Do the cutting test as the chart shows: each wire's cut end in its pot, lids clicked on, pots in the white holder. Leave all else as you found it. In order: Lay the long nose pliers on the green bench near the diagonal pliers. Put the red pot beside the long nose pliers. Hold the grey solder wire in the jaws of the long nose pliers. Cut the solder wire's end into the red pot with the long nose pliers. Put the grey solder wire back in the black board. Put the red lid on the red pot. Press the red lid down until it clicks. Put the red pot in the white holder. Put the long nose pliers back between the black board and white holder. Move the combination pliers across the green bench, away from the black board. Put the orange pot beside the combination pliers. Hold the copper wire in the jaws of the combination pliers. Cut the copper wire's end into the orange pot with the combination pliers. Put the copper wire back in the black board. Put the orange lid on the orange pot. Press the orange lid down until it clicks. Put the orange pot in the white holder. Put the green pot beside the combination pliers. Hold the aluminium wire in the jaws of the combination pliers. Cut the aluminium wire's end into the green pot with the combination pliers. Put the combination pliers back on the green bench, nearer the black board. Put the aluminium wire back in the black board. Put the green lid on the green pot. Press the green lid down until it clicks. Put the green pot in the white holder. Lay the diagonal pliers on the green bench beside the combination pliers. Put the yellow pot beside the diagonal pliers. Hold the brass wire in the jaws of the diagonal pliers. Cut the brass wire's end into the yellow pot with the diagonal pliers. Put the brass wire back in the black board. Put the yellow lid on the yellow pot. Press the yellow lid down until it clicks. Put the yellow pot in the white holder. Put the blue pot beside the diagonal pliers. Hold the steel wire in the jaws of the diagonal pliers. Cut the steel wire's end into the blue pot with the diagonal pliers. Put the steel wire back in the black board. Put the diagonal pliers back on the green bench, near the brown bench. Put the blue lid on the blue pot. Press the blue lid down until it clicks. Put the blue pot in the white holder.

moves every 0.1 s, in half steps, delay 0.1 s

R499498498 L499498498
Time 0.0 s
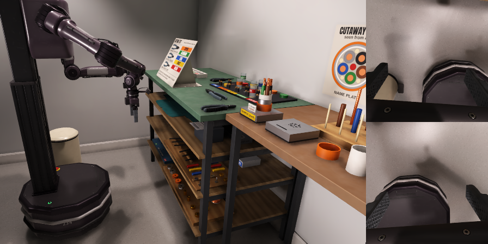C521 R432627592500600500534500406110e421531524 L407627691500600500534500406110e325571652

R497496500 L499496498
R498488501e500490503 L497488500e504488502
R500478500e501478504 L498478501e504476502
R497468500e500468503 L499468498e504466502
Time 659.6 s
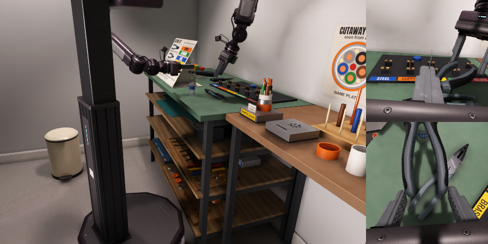C521 R544559569462591519545500589059e557464489 L515550585597500526526499403000e393505591

R499552498 L500552497
R499554498 L499552498
R499540498 L499540498
R499520498 L499520498
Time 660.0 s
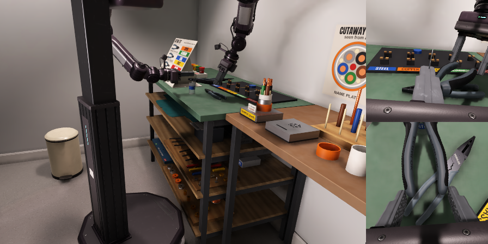C521 R544570569462590519545501589059e555468492 L515561585597500526526499403000e396508586

hold
hold
hold
hold
hold
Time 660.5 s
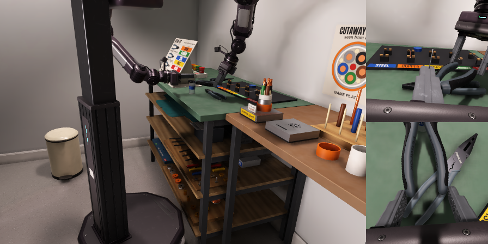C521 R544571569462591519545500589059e554470493 L515562585597500526526500403000e397509585

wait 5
L499498498500500500513
hold
hold
hold
hold
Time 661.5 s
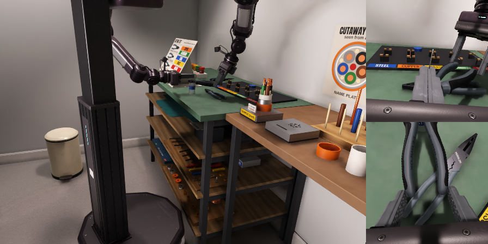C521 R544571569462591519545500589059e554470493 L515562585597500526526499403007e397509585

R499498498500500500490 L499500498
hold
hold
hold
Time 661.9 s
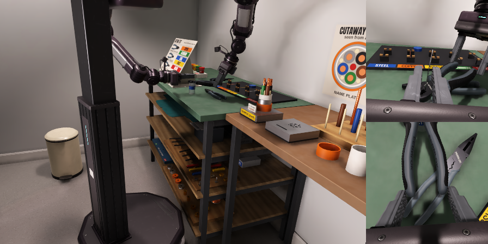C521 R544571569462591519545500589058e554470493 L515562585597500526526499403013e397509585

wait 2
L499498498500500500540
L499498498500500500540
L499500498500500500540
L499500498500500500540
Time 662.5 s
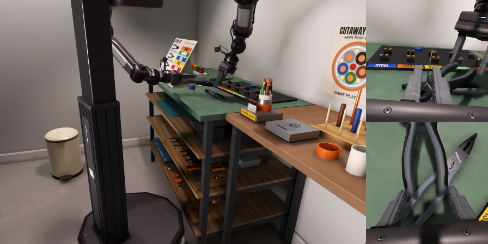C521 R544571569462591519545500589058e554470493 L515562585597500526526499403015e397509585

L499498498500500500540
L499498498500500500534
hold
hold
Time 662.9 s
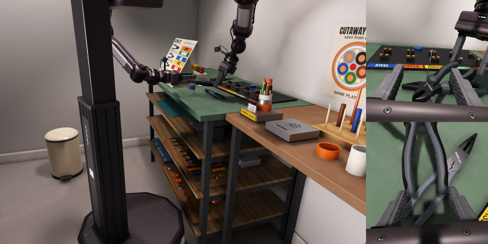C521 R544571569462591519545500589058e554470493 L515562585597500526526499403073e397509585

hold
hold
L499496498500506506500
R497498497500500500490 L499494496498518513500
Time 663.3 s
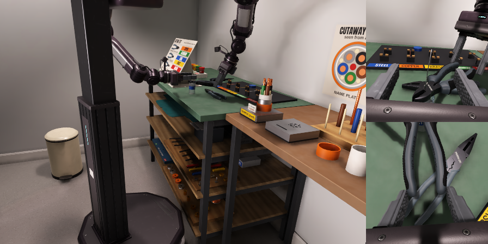C521 R544571569462591519545500589054e554470493 L515562585597501525525499403078e397509585

R499498498500500500490 L499492496497528518500
R499498498500500500490 L499488496498532523500
L499486496498532523500
L499486496500530524500
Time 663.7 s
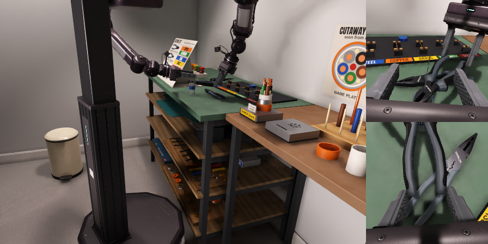C521 R544571569462591519545500589054e554470493 L515560585599516505505500400078e394501598

L496484495501530523500
L496482495503530521500
L496480498504530523500
L496478498505532522500
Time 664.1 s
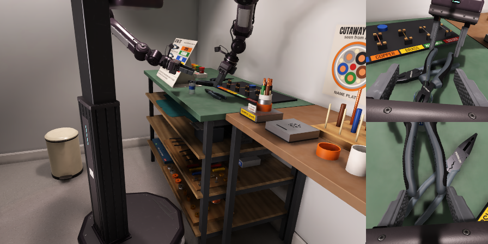C521 R544571569462591519545500589054e554470493 L515557584593533484483500401078e392489611

L496478498505532522500
L499478496508530522500
L503480495510526523500e529470531
L511482491512518526500
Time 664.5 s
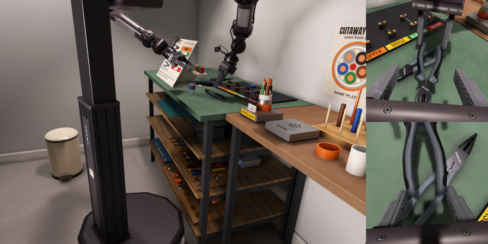C521 R544571569462591519545500589054e554470493 L515553584580549466461500408078e394480620

L518486487513510531500
L523492483516504534500
L527496482519502534500
L528500484519502534500
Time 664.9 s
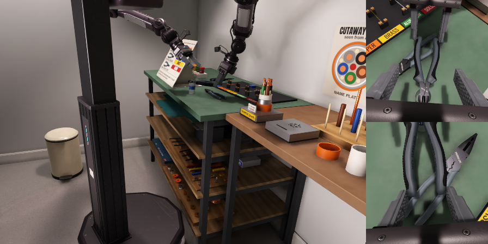C521 R544571569462591519545500589054e554470493 L519550582564570468455500411078e403478624

L537514479517500532500
L555534469517500532500
L561546463517500535500
L554548467519500534500
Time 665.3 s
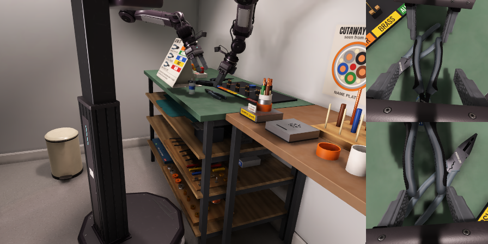C521 R544571569462591519545500589054e554470493 L529556577544587478455500411078e426484622

L537546476514500525500
L523542483508500512500
L509540489
L503538495e515506487
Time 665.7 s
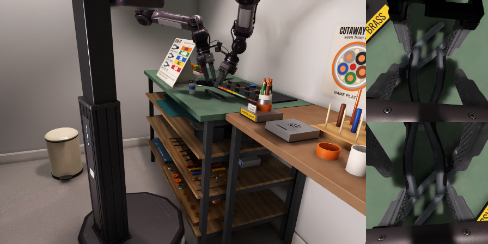C521 R545571568462591519546500589054e554470492 L538566572530594485455501411078e448487613

L502530499
hold
L499502498
hold
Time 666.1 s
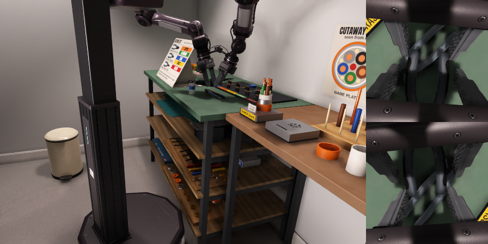C521 R545571568462591519545500589054e554470492 L538571572530594485455501411078e450488612

hold
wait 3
L499496498
hold
hold
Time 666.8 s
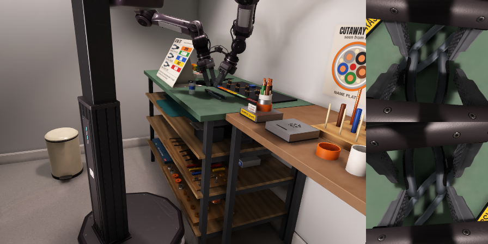C521 R545571568462591519545500589054e554470492 L538571572530594485455501411078e450488612

hold
L496500498500500500497
hold
hold
hold
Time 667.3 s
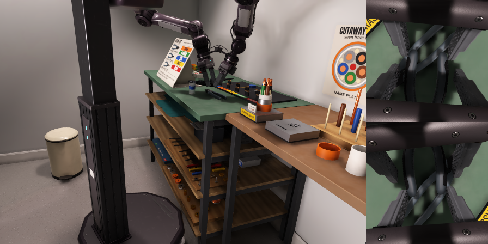C521 R545571568462591519545500589054e554470492 L538571572530594485455501411075e449488612

L499498498500500500497
hold
L499498498500500500497
hold
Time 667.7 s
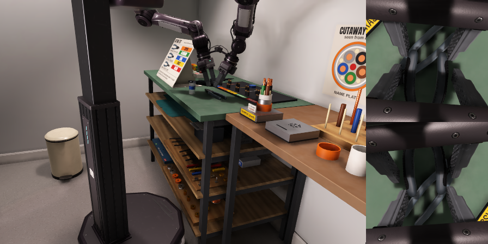C521 R545571568462591519545500589054e554470492 L538571572530594485455500411069e450488612

L497498500500500500497
hold
L497498500500500500497
hold
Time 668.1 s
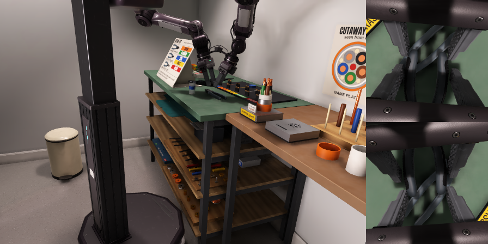C521 R545571568462591519545500589054e554470492 L538571572530594485455500411063e450488612

L499498498500500500497
hold
R497498500500500500490 L499498498500500500497
R497498500500500500490
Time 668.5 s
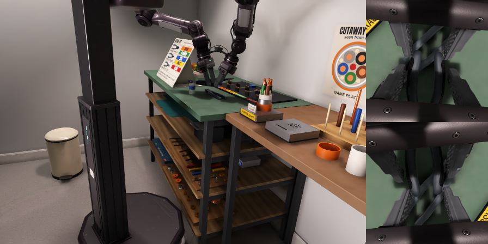C521 R545571568462591519545500589045e554470492 L538571572530594485455500411057e450488611

R496498498500500500490 L497498500500500500497
hold
L497498500500500500497
hold
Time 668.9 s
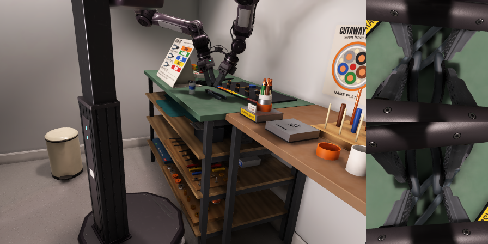C521 R544571569462591519545500589044e554470492 L538571572530594485455500411053e450488612

R499498498
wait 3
R499498498502500499504 L499500498500500500494
hold
hold
R497498500
L497500500
hold
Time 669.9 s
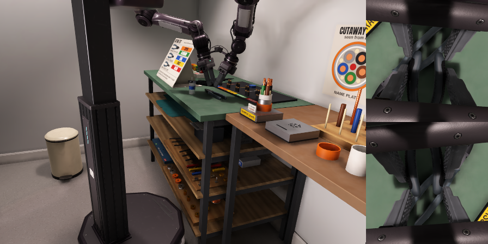C521 R545571569462591519545500589044e554470492 L538571572530594485455500411052e450488611

hold
L496500498499500498517
hold
hold
R499498498 L499500498
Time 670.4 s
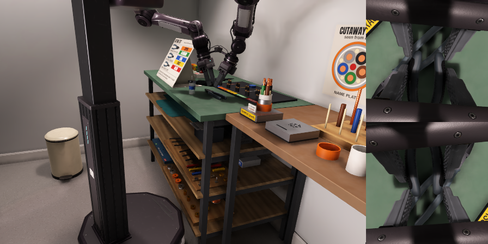C521 R544571569462591519545500589044e554470492 L538571572530594485455500411052e449489612

hold
hold
hold
hold
L493480501
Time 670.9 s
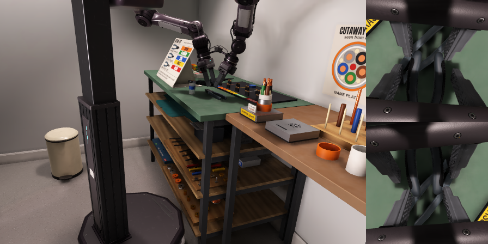C521 R545571569462591519545500589044e554470492 L538571572530594485455500411069e449489611

L485448505
L471430515496500493500
L454430524490500479500
L438442529485500471500
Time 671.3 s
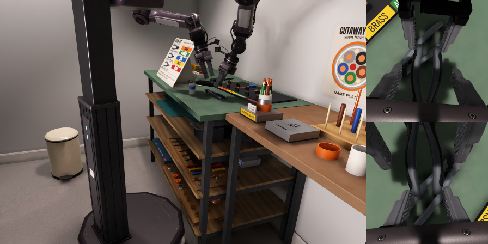C521 R545572568462591519545500589044e554470492 L534560574534592483455500411069e445486616

L432450532483502468500
L440464528481502466500
L454482521481500466500
L466496516481500466500
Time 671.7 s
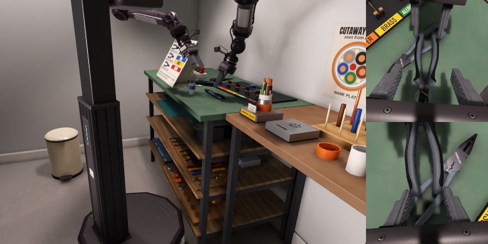C521 R544571569463591519545500589044e554470492 L521551581555578472455500411069e416481624

L472500514483500465500
L477504510484498466500
L481508506484492469500
L487512503486486472500
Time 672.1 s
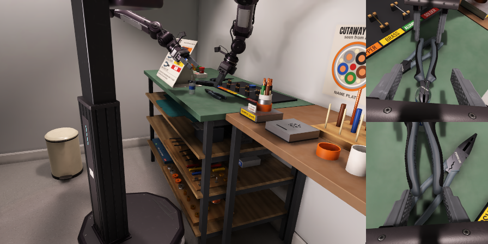C521 R544571569462591519545500589044e554470492 L516551584573558464456500410069e399477623

L493514501491478474500
L499514498492472475500e489530475
L503516497492468478500
L504516499495468478500
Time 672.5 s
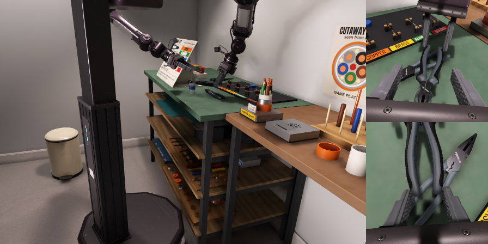C521 R544571569462591519545500589044e554470492 L514555584588540474472500404069e393481618

L502516499496470477500
L502514499498470476500
L502514499499468477500
L502514499500468479500
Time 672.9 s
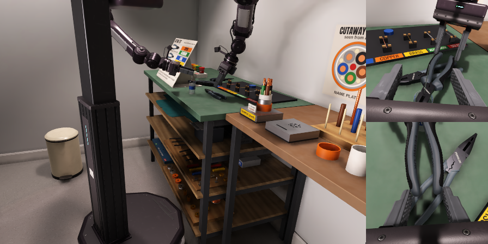C521 R544571569462591519545500589044e554470492 L515558584597523495495500400069e393492609

L500516500502470477500
L498514501503470476500
L498510501503468476500
L497506500503476482500
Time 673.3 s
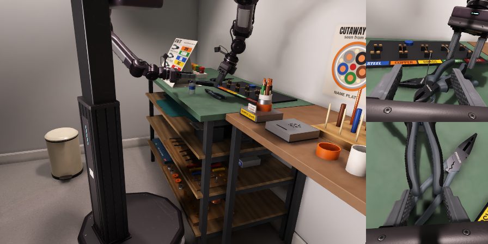C521 R544571569462591519545500589044e554470493 L515562585598505518518500402069e395504593

hold
hold
hold
hold
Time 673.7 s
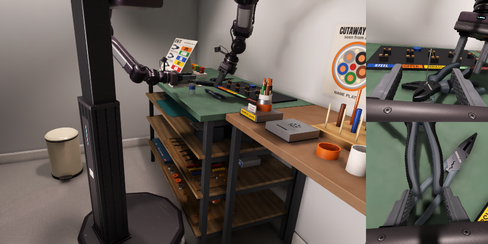C521 R545571569462591519545500589044e554470493 L515563585597500525525499403069e397509585

L499498498504498502460
L500498497508498503460
L500498497507500502460
hold
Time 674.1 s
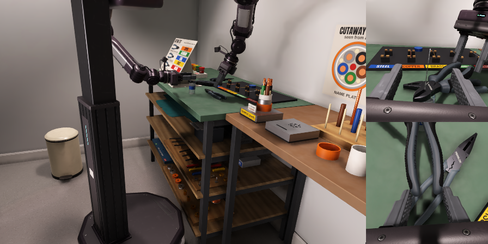C521 R545571569462591519545500589044e554470493 L515562585597500526526503404069e397509585

hold
L499500498500500500460
L499500498500500500472
hold
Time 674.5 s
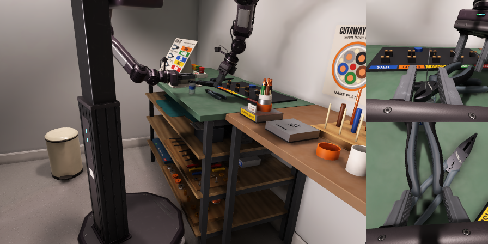C521 R544571569462591519545500589044e554470493 L515562585597500526526504404029e398509585

hold
hold
hold
hold
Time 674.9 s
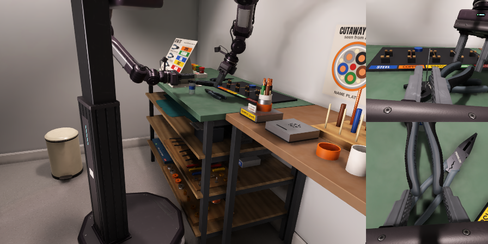C521 R544571569462591519545500589044e554470493 L515563585597500526526504404011e398509585

L499498498500500500497
hold
L497498497500500500497
hold
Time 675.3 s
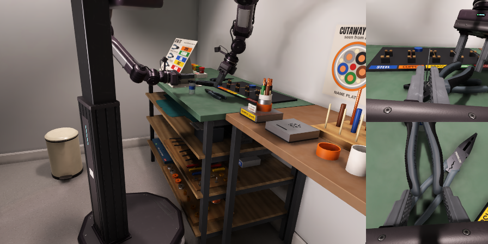C521 R544571569462591519545500589044e554470493 L515562585597500526526504404001e398509585

L499500498
hold
hold
hold
hold
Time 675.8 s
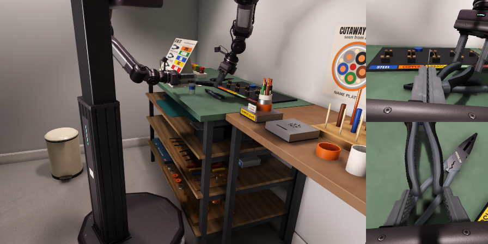C521 R544571569462591519545500589044e554470493 L515562585597500526526504404001e398509585

R499476498 L499478498
R499458498e512476492 L499460498
R499468498e509480498 L497468497
L497488497
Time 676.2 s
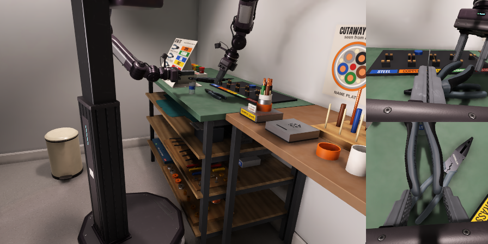C521 R545566569463591519545500589044e555467491 L515558585597500526526504404001e396507587

R497498497
hold
L499498498
hold
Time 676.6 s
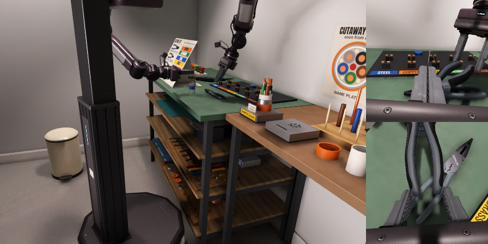C521 R544566569462591519545500589044e556466491 L515557585597500526526504404001e395507588

R490498488 L490498488
R477500470 L477498470
R467500452 L467500452e490500488
R460500442 L460500442
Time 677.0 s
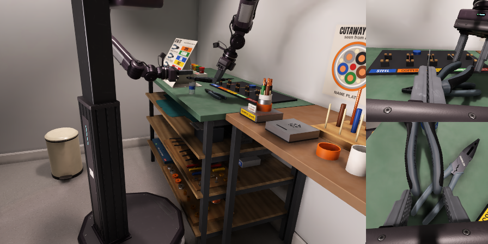C521 R541566565463591519545500589044e557467487 L512557581597500526526504403001e394507586

R458504442 L459502440
R458508442 L459508443
R461518449 L463520450
R466536458 L468536456
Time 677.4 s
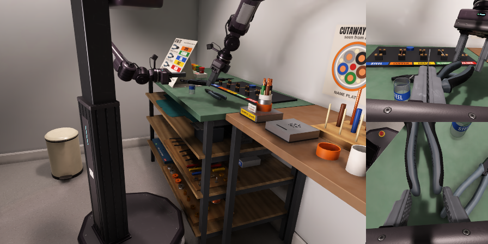C521 R533568552463591520546499589044e558468474 L503559568597500526526504403001e390507581

R474550467 L477550467
R483560477 L485560479
R490560488 L491560489
R495552494e491520521 L495550494
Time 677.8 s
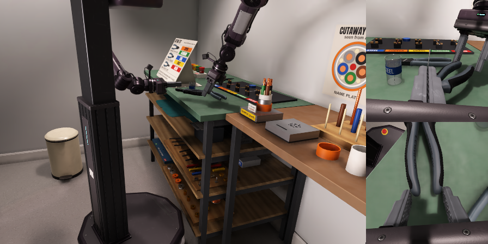C521 R528580545462591519546500589044e556473470 L498571562597500526526504403001e392510571

R496532498500500500500 L497532497
R497512500 L497514500
hold
hold
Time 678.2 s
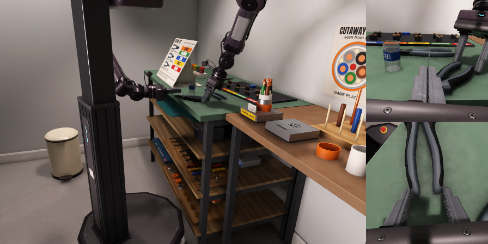C521 R528586545462590519546500589044e555476473 L498577562597500526526504404001e396513566

hold
hold
L500500500
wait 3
R498498501500500500531
hold
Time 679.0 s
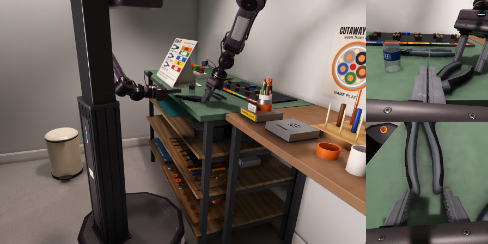C521 R528586545462591519546500589044e555476473 L498577562597500526526504404001e396513566

hold
hold
L498500501
R499500498
